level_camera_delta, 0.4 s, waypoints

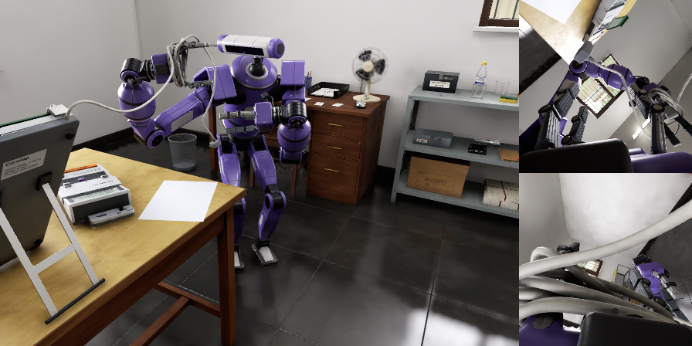R -167 161 1236, 99 -13 -9, 12 99 -9, 101. L -112 361 1299, -99 12 9, -14 -49 -86, 90. Camera 1376, 0 40 92, 100 -1 0

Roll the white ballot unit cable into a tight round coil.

R501500500500500499502 L500500500
